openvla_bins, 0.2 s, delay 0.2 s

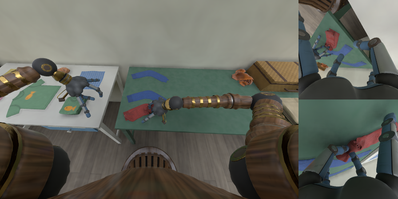R 20 79 819, -48 21 85, -70 -68 -22, 5, tips 0 -10 179, 129 0 171, 0 14 180, -129 0 169. L -364 -17 682, 43 47 77, -90 30 32, 51, tips 0 35 179, 146 0 157, 0 -35 179, -146 0 158. Base. Head 0 56. Camera 1547, 0 -56 -83

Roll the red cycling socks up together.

127 125 125 118 140 117 0 128 128 128 128 128 128 128 128 128 131 128 130 128 128 128 128 128 128 66 128 128 128 128 128 128 128 128 128 128 128 128 128 128 128 128 128
